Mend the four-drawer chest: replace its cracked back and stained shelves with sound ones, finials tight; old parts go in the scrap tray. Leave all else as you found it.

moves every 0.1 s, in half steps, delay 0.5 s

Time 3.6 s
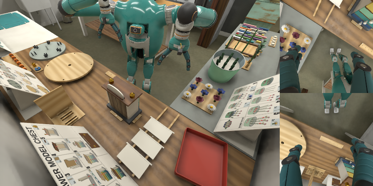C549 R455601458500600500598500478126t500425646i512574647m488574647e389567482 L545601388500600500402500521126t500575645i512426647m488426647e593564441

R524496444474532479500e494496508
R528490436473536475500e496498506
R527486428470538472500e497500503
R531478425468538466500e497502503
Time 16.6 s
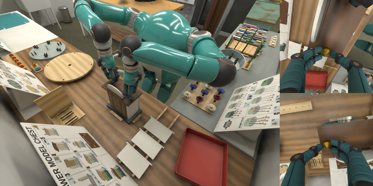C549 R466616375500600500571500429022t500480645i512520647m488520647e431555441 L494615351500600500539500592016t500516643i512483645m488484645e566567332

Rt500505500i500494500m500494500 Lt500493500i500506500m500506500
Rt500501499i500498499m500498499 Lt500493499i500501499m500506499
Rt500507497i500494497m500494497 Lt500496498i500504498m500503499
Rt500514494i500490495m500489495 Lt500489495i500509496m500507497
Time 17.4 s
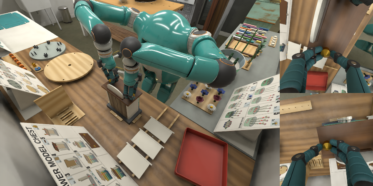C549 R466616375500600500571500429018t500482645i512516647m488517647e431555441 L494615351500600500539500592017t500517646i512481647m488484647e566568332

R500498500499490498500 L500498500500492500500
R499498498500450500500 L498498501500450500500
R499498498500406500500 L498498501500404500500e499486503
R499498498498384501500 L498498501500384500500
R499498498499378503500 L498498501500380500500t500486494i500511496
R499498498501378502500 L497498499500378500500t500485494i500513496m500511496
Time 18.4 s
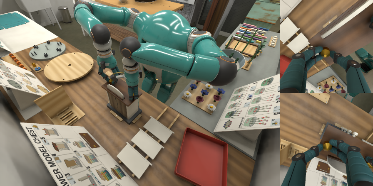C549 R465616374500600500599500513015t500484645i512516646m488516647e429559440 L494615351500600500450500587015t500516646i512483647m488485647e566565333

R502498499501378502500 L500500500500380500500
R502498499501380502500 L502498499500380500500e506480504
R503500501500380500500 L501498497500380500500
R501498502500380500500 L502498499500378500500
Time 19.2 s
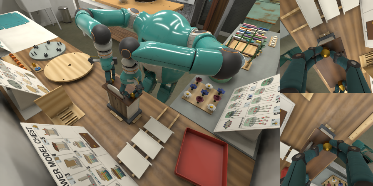C549 R466616374500600500476500597015t500484645i512516646m488516647e429566438 L493615350500600500419500442015t500516646i512483647m488485646e567559334

R501500502500378500500 L503498501500378500500
R499500504500378500500 L501498502500378500500
R501498502500386500500 L503498501500386500500
R501498502498428501500 L501498502500428500500
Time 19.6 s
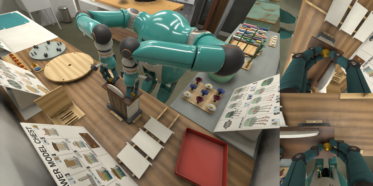C549 R466616374500600500405500532015t500484645i512515646m488516647e429568438 L494615350500600500506500400015t500516646i512483647m488485646e568556335

R500500500498474501500 L500498500500474500500
Lt500485494i500513496m500511496
Lt500488495i500511496m500509497
hold
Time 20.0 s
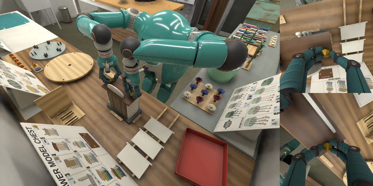C549 R466616375500600500410500457015t500484645i512516646m488516647e428571438 L494615350500600500574500433015t500516646i512483647m488485646e568552336

hold
hold
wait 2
Rt500508497i500494498m500493498 Lt500494498i500506499m500504499
Rt500500499i500499500m500499500 Lt500499500i500501500m500501500
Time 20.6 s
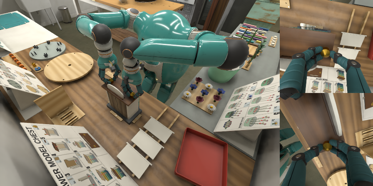C549 R466616375500600499415500447017t500482645i512516647m488517647e428571438 L494615350500600500581500442017t500517646i512482647m488484647e568552336

Rt500498500i500501500m500501500 Lt500501500i500498500m500499500
Rt500498500i500503500m500503500 Lt500503500i500497500m500497500
Rt500498500i500503500m500503500 Lt500504499i500496499m500496499
hold
Li500499500m500498500
Rt500499500i500501500 Lt500501500
Li500501500
Rt500499500i500501500
R500494500500526500500e503486501 L500494500500526500500
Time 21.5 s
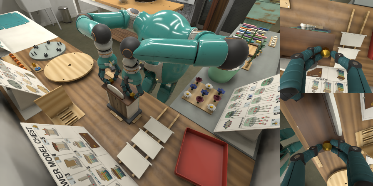C549 R466616375500600499415500447022t500480645i512519647m488520647e428571438 L494615350500600500581500442024t500521645i512479647m488481646e568552337

R502486499502574499500 L500486500500574500500
R501478497500608500500 L499480498500608500500
R501478497500620500500 L499480498500620500500
R499478498499622498500 L497478499500622500500e497502499
R499478498499622498500 L496478501500622500500
R497484499501620497500 L498484501500620500500
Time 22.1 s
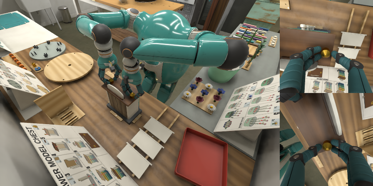C549 R466615375500600500408500460024t500479645i512520647m488520647e428568438 L494614350500600500572500431025t500522645i512479647m488479647e568552336

R497488499500620500500 L498490501500622500500
R498498501500620500500 L498498501500620500500
R497500499499620498500e502480506 L499500503500620500500
R497500499499622498500 L501502502498620501500
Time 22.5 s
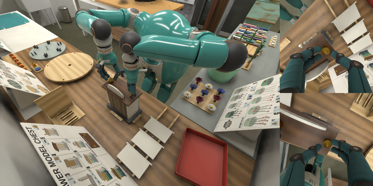C549 R466610374500600500411500545024t500479645i512520647m488520647e429564438 L494610350500600500492500400025t500522645i512479647m488479647e567554336

R498500501501622497500 L501500502498622501500e499510498
R500500500501620497500 L501500502500620500500
R498500501500620500500 L499500503500620500500
R499506503500622500500 L501508502500622500500
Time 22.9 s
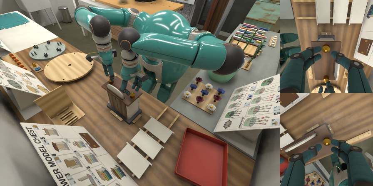C549 R466609374500600500479500598024t500479645i512520647m488520647e430560439 L493608350500600501417500444025t500522645i512479647m488479647e566558335

R499512503499622498500 L503512501500622500500
R499518503499622498500 L503520501500622500500e500518494
R501522502501620497500 L501522502500622500500e501518496
R501522502501620497500 L502522499500620500500e501522496
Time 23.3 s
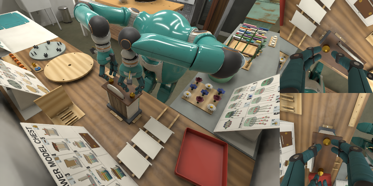C549 R466608374500600500563500577024t500479645i512520647m488520647e431557440 L493608351500600500404500529025t500522645i512479647m488479647e566561334

R503518501500622500500 L502518499500620500500e501520496
R501520502500596500500t500505500i500495500m500494500 L502520499500594500500t500495500i500505500m500505500
R500508500500546500500 L500508500500546500500
Ri500495500m500494500 Lt500495500i500505500m500506500
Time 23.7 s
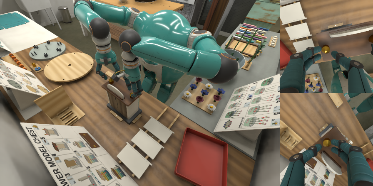C549 R465612374500600500600500499024t500479645i512520647m488520647e430555441 L494611351500600500464500593025t500522645i512479647m488479647e566565333

Rt500501500i500499500m500498499 L500500500500502500500t500499500i500501500m500506500
Rt500504498i500497498m500496498 Lt500497499i500503499m500503499
Rt500507497i500495498m500494497 Lt500493497i500505498m500504498
Rt500510496i500493497m500492497 Lt500492497i500506498m500505498
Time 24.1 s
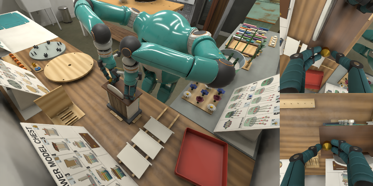C549 R465616375500600500572500431020t500481645i512518647m488518647e431553441 L494615351500600500537500593021t500519645i512481647m488481647e566569332

Rt500509497i500494498 Lt500494497i500505498m500504498
Lt500493498i500506498m500505498
hold
R500498500500474500500 L500498500500472500500
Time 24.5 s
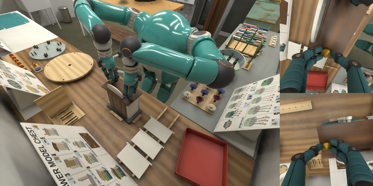C549 R465616375500600500571500430016t500483645i512516646m488516647e431553441 L494615351500600500539500592017t500517645i512483647m488484647e566569332

R500498500500426500500e498506501 L498498501500426500500
R499498498500392500500 L498500501500392500500
R499498498500382500500 L498500501500380500500t500492497i500506498
R499500498501378502500 L498500501500378500500t500491497i500507498m500506498
R499498498499378503500 L497498499500380500500
R501498497498378501500 L499498498500378500500e503482503
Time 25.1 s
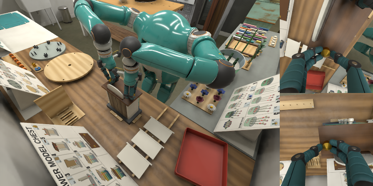C549 R465616375500600500586500449016t500483645i512516646m488516647e431554441 L494615351500600500515500599017t500517645i512483647m488484647e566568332

R501498497500378500500 L499500498500378500500
R502500499501378502500 L499498498500378500500
R502500499499380503500 L499498498500380500500
R502498499499380503500 L499500498500380500500
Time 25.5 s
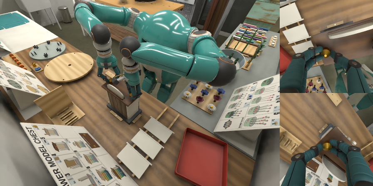C549 R465615374500600500589500545016t500483645i512516646m488516647e430558440 L493615351500600500425500566016t500517645i512483647m488484647e566566333

R502498499501380502500 L502500499500378500500e504480505
R503498501501378502500 L502498499500378500500
R503500501500380500500 L502498499500380500500
R503500501500380500500 L502500499500380500500
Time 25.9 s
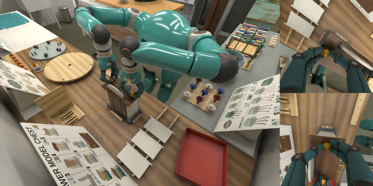C549 R466615374500600500531500595016t500483645i512516646m488516647e429562439 L493615350500600500400500493016t500517645i512483647m488484647e566563333

R501498502500378500500 L502498499500378500500
R501498502498378501500 L502498499500380500500
R501500502499378503500e498504501 L503500501500378500500e504480505
R501498504501380502500 L503498501500378500500
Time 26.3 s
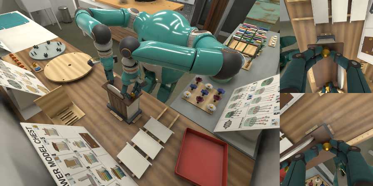C549 R466615374500600500436500577016t500483645i512516646m488516647e429565438 L494615350500600500453500412016t500517646i512483647m488484647e567559334

R501498504501378502500 L503498503500378500500
R498500501500406500500 L503500501500406500500
R498500501500454500500 L500500500500454500500
R500500500500488500500
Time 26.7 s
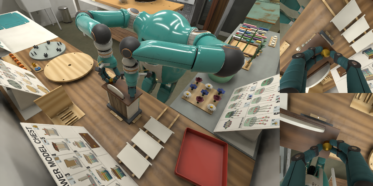C549 R466615374500600500400500498016t500483645i512516646m488516647e428567438 L494615350500600500540500408016t500517646i512483647m488484647e568556335

hold
R501498502500500500500 L501498502500500500500
hold
hold
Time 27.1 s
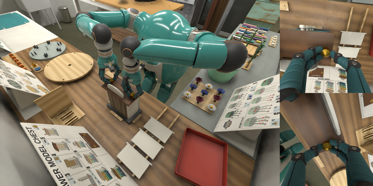C549 R466615375500600500415500447016t500483645i512516646m488516647e428569438 L494615350500600500581500441016t500517645i512483647m488484647e568554336

hold
Rt500506498i500496499m500495499 Lt500493497i500506498m500505498
Rt500502499i500499499m500498499 Lt500498499i500502499m500502499
Rt500499500i500501500m500501500 Lt500501500i500499500m500499500
R500500500t500498500i500502500m500502500 Lt500502500i500498500m500498500
Rt500497500i500503500m500503500 Lt500503500i500497500m500497500
L500500500i500497500m500497500
Rt500499500 Lt500502500i500498500
Rm500502500
Rm500501500 Lm500499500
